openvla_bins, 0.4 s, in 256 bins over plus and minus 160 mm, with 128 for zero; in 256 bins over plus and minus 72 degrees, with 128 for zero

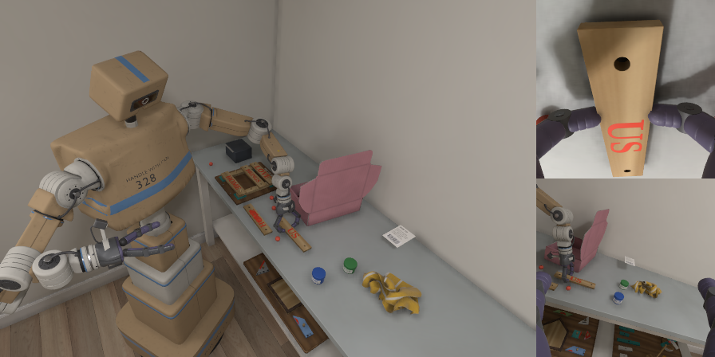R -274 147 808, 85 -24 46, 51 24 -82, 126, tips 0 -74 146, 0 74 147. L 91 228 1391, 15 91 38, 83 -32 46, 36, tips 0 26 130, 0 -27 129. Base. Camera 1030, 3 -79 -61

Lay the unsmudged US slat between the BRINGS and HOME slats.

128 128 128 128 128 128 255 128 128 128 128 128 128 113 81 95 128 128 128 42 128 128 128 128 128 128 128 128 128
